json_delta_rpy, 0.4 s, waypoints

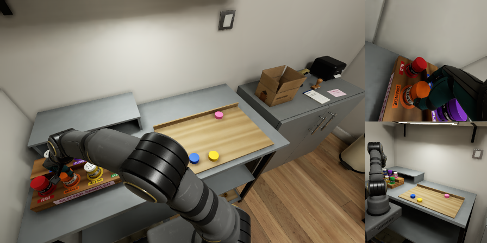R 428 402 948, 0 0 -100, 57 82 0, 25, tips 13 13 104, 12 63 105, 6 37 53. Base. Camera 15 129 1485, 65 -27 -71, -38 -93 0

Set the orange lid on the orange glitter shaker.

{"arm": {"position": {"x": 0.1, "y": -0.3, "z": -1.9}, "rotation": {"roll": -0.1, "pitch": 0.1, "yaw": -1.0}, "grip": 0.37, "thumb": {"thumb_x": 0.0, "thumb_y": -2.8, "thumb_z": 0.1}, "index": {"index_x": -0.2, "index_y": 3.7, "index_z": 0.2}, "middle": {"middle_x": 0.0, "middle_y": 0.0, "middle_z": -0.1}}}
